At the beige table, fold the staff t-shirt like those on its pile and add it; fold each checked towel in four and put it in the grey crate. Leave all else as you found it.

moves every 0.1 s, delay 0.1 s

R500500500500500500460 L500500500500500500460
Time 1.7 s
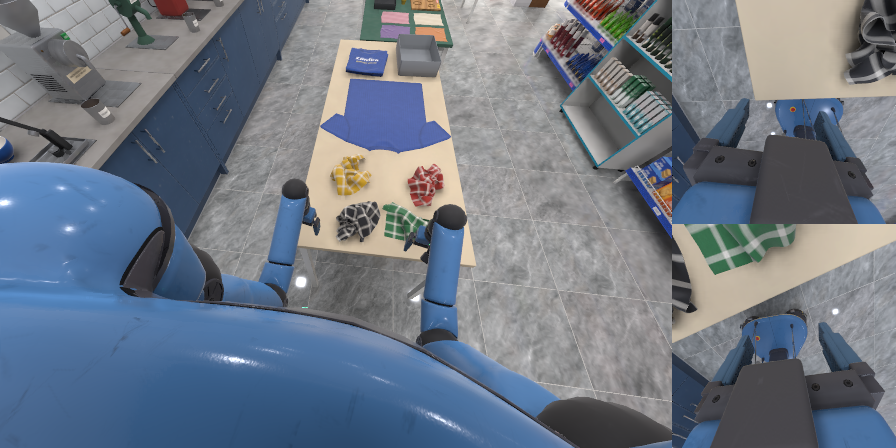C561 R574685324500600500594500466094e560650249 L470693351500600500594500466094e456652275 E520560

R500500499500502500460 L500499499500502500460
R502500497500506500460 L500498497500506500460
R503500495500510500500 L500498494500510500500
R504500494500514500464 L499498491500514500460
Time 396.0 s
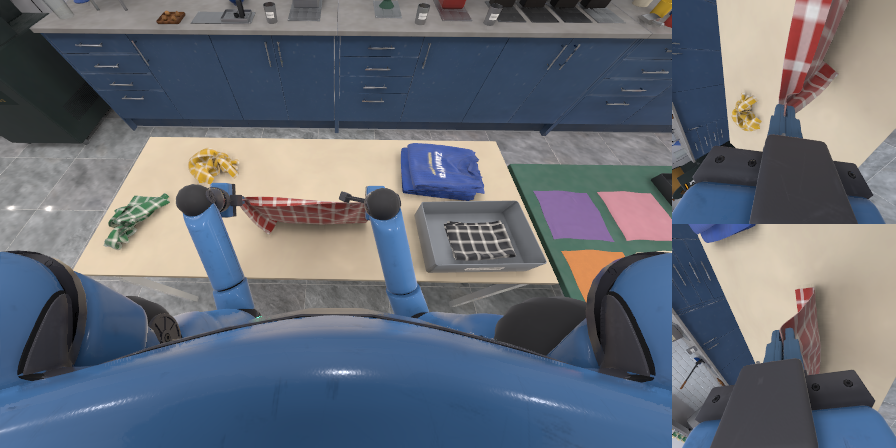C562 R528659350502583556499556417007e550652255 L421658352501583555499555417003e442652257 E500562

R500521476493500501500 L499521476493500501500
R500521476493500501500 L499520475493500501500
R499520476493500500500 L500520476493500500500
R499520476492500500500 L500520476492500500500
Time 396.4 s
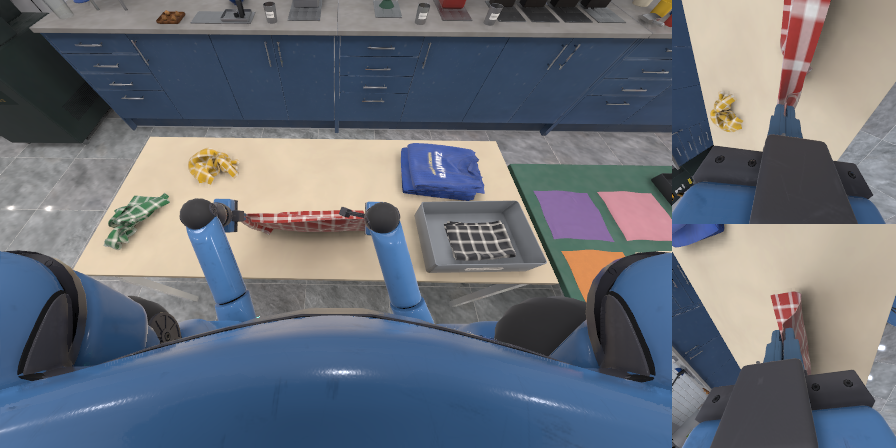C562 R528668339501588547498547412007e553653247 L420667341500589546499546411003e445653249 E500562

R500521476491500500500 L499521476491500500500
R500521476491500500500 L499521477491500500500
R500520476491500500500 L500521476491500500500
R499520476491500500500 L500520475491500500500
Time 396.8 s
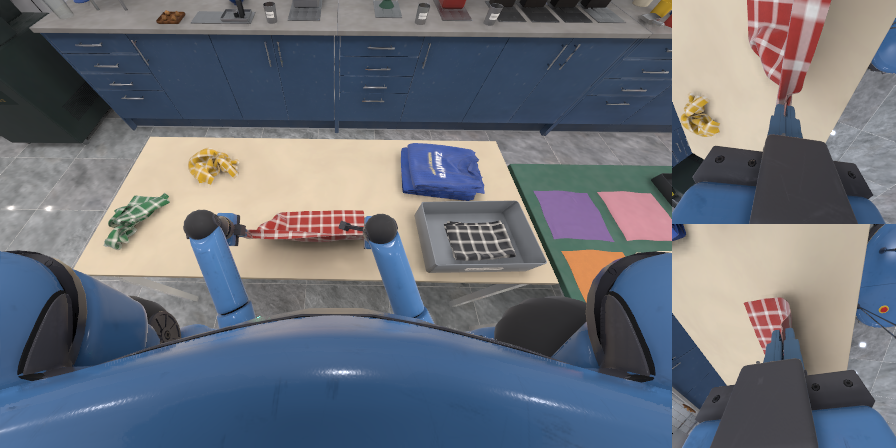C562 R528677328501594535498535406007e556653241 L420677330501594534499534406003e447653243 E500562

R499520475491500501500 L500520475491500500500
R500520475491500501500 L500520475491500501500
R500519475492500500500 L499518475492500501500
R500517474493500500500 L500517474493500500500
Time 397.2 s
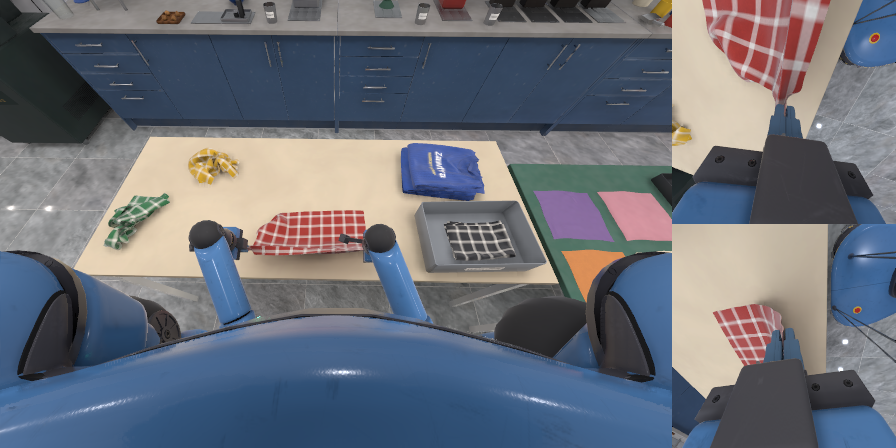C562 R528686317501598522498522402007e558652236 L420686319500598521498521402003e450653237 E500562

R500517473493500500500 L499517474493500500500
R499516474493500500500 L500516475493500500500
R499513479494500500500 L500512479494500500500
R500509486496500501500 L499509485496500500500
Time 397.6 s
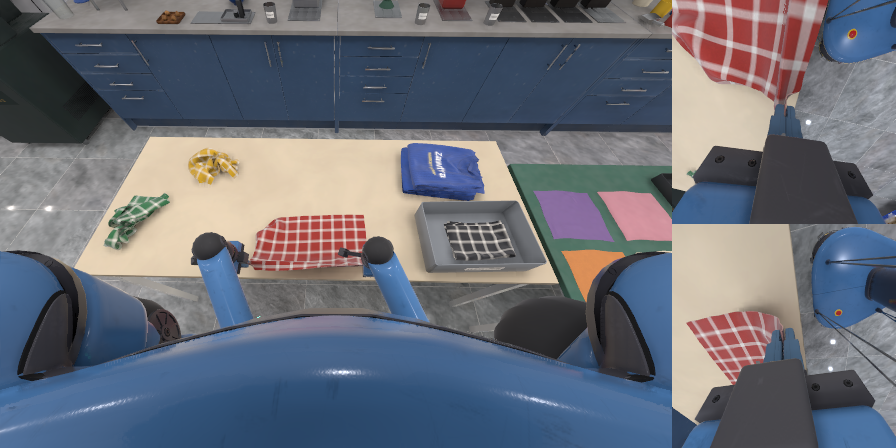C562 R527694306501599512498512401007e562651230 L420693308501599511499511401003e453652231 E500562

R500504493 L500505493
R500501498499500500500
hold
hold
